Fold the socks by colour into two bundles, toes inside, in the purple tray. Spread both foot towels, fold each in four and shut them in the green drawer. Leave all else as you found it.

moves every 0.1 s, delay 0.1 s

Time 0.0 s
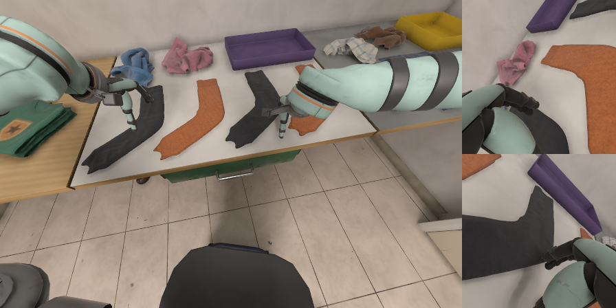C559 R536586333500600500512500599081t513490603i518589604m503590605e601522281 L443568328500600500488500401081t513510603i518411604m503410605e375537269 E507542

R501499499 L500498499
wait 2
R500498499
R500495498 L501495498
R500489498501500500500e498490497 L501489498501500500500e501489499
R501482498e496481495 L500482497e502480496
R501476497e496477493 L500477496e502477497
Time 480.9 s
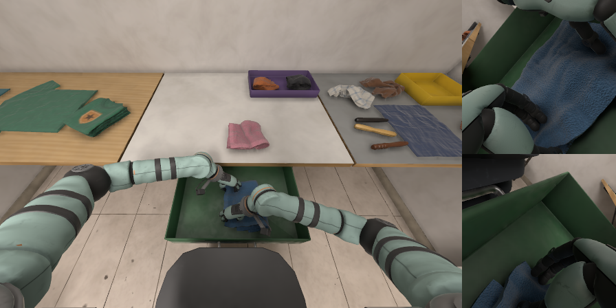C554 R503653289500600500400500502031t512519604i518562605m503562605e595607266 L501652319501600500400501502031t513483604i518439605m503439605e415584294 E500545

Rt501498501m500499500
hold
Rt501502500i500498500m500497500 Lt500498500i500502501m500502501
Rt501505500i500496500m500495500 Lt500495500i500504500m500504500
Rm500495500 L500503499
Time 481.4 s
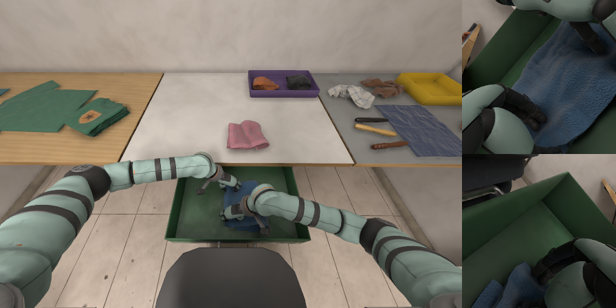C554 R503653289500600500400500502028t512519605i518560605m503559605e594607266 L501652319501600500400501503029t513481604i517440605m503440605e415584294 E500545

R502502500i500496500m500495500 Lt500496500i500505500m500505500
Rt501505500i500496500m500495500 L500504499t500496500i500504500
R501503500t501505500i500496500m500495500 Lt500496500i500504500m500504501
R501503499i500496500m500495500 L499503500t500496500i500504500m500504500
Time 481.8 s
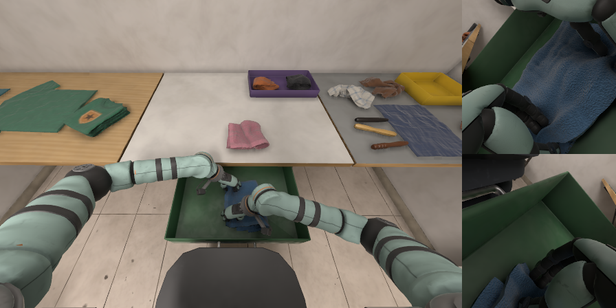C554 R504653290500600500400500502019t512523605i518556605m503554605e595606266 L502652319501600500400501503019t513476604i517444605m503445605e415585295 E500545

R502503499t501500500i500496500m500495500 L500503500t500496500i500504500m500504500
R502503500t501499500i500496500m500495500 Lt500496500i500504500m500504500
R502503500i500495500m500495500 L500504500t500496500i500504500m500504501
R502503500i500495500m500494500 Lt500496500i500504500
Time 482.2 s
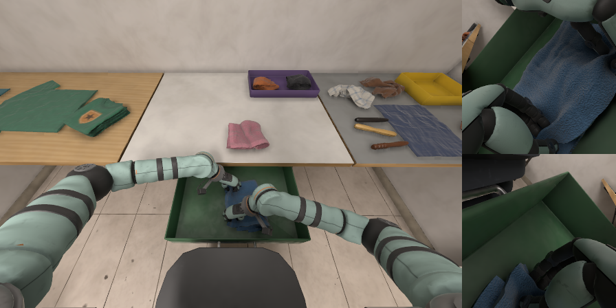C554 R504652289500600500400500502014t512524604i518552605m503549606e596606266 L503652319501600500400501503011t513472605i517449605m504449605e416585295 E500545

R503503500i500495500m500494500 L500503500t500495500m500504501
R503503500i500494500m500494500 Lt500495500i500504501m500504501
R503503500i500494499m500493499 L500504500t499494499m500505500
R503503500i500493499m500498499 L500504500t499493499i500505500m500505500
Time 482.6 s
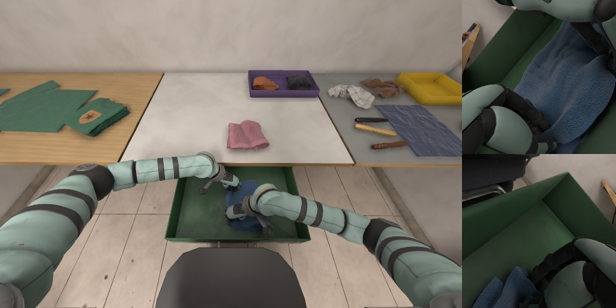C554 R505652290500600500400500502011t512522605i518547606m503544606e596606266 L503652319501600500400501503004t513470605i517452606m504453606e417585295 E500545

R503503500i500493499 L500504500t500493500i500506500m500506500
R503503500 Lt500498499m500501499
Rt501504500i499496499m500498500 L500504500t501481493i499512495m500506497
R502503500t502519495i498488495m501493497 Lt504464482i498523489m501512494
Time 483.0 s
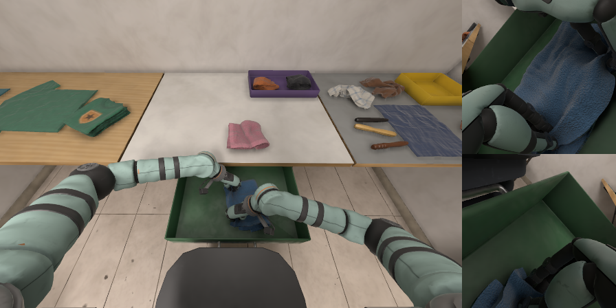C554 R506652290500600500400500502011t512521605i519545606m503544606e597606266 L504652319501600500400501503001t513470606i517456606m503456605e417585296 E500545

Rt504534486i497478488m501487493 Lt506455471i497529482m501516492
Rt506543476i497472482m502483490
Ri497475484
Lt506456471
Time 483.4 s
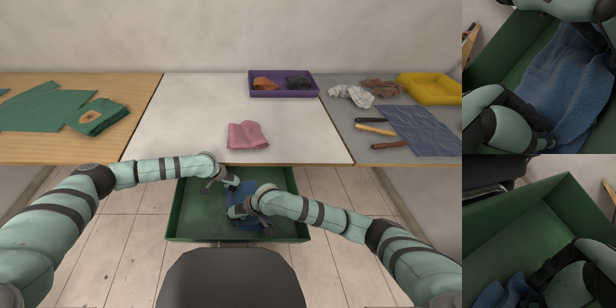C554 R506652290500600499400500502003t512525604i517540605m503542605e597605266 L504652319501600500400501503000t514468606i518457606m504459605e417585295 E500545

Rt506541477
Rm502484491
R501500499t506541477i496474483m502483491 L500501499
R501496497t506542476 L500497499
R501492496m502482490 L501493499
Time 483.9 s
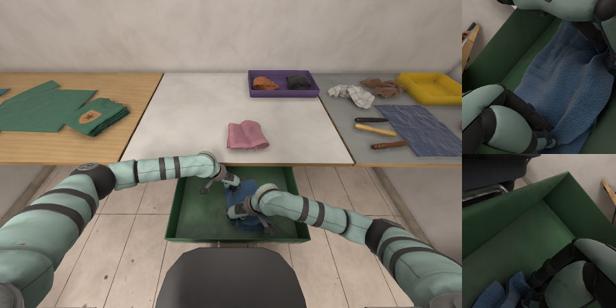C554 R506652289500600499400500502003t512525604i518540605m503542606e597605265 L504652319500600500400500503000t514468606i518457606m504459605e417584295 E500545

R502488495i496474483 L502488498
R501485494 L502485498
R500484494t506543475i496474482 L502484499
R501486495 L501485499
